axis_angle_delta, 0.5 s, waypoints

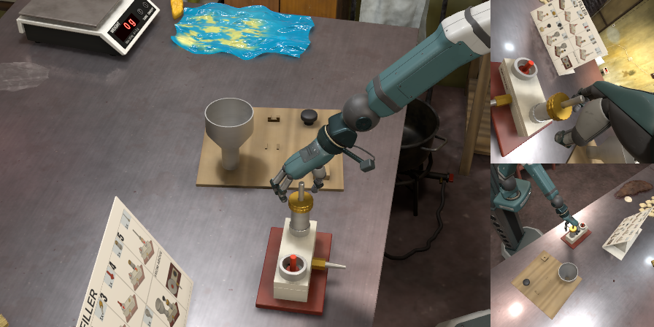R 579 -184 159, -2 -21 -98, 100 -7 0, 54, tips 16 12 125, 24 82 125, 6 80 125. Base. Camera 1095 991 1334, -24 -72 -65, -94 33 -1

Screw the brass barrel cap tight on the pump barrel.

position: 0.8 2.9 0.0; rotation: -0.51 -0.04 0.86 14.7; gripper: 5.5; thumb: 0.0 0.1 0.0; index: 0.0 -0.1 0.0; middle: 0.0 0.2 0.0
base: 0.0 0.0 0.0
